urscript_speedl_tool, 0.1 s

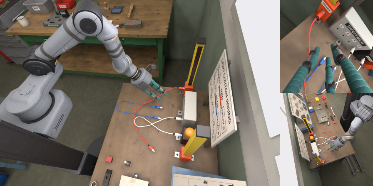R 33 700 435, 60 79 -14, 76 -62 -19, 38. Base. Camera 794, -11 83 54, 99 13 0

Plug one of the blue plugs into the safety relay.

speedl(in_tool([-0.084, -0.113, 0.049, 0.00, 0.00, 0.00]), a=5)
rq_move(180)
set_base([0.000, 0.000, 0.00])
